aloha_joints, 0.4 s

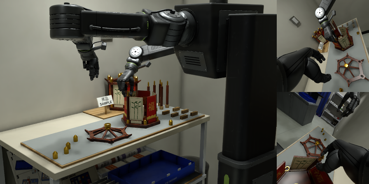R joints 79 9 -99 60 124 -59 -60, 518 65 169, -14 -1 -99, -16 99 1, 15, tips 13 20 104, 13 58 105, 5 36 62, -8 33 55, -18 32 50. L joints 117 81 -124 122 91 -45 -1, 450 275 284, 0 -1 -100, -76 65 0, 43, tips 12 -11 104, 20 -67 105, 6 -67 105, -8 -34 55, -18 -33 50. Torso joints 823. Base. Camera -704 883 507, 79 -57 -22, -58 -81 0
[2.045, 1.417, -2.156, 2.133, 1.583, -0.784, -0.025, 0.54, 0.012, -0.011, 0.104, 0.020, -0.067, 0.105, 0.006, -0.067, 0.105, -0.008, -0.034, 0.055, -0.018, -0.033, 0.050, 1.375, 0.162, -1.729, 1.041, 2.158, -1.021, -1.051, 0.18, 0.013, 0.020, 0.104, 0.013, 0.058, 0.105, 0.005, 0.036, 0.062, -0.008, 0.033, 0.055, -0.018, 0.032, 0.050, 0.823, 0.000, 0.000, 0.000]

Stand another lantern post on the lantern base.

[2.046, 1.415, -2.155, 2.133, 1.583, -0.785, -0.022, 0.54, 0.013, -0.012, 0.104, 0.020, -0.067, 0.105, 0.006, -0.067, 0.105, -0.008, -0.034, 0.055, -0.018, -0.033, 0.050, 1.481, 0.336, -1.742, 1.196, 2.187, -0.995, -0.935, 0.18, 0.013, 0.020, 0.104, 0.013, 0.058, 0.105, 0.005, 0.036, 0.062, -0.008, 0.033, 0.055, -0.018, 0.032, 0.050, 0.823, 0.000, 0.000, 0.000]
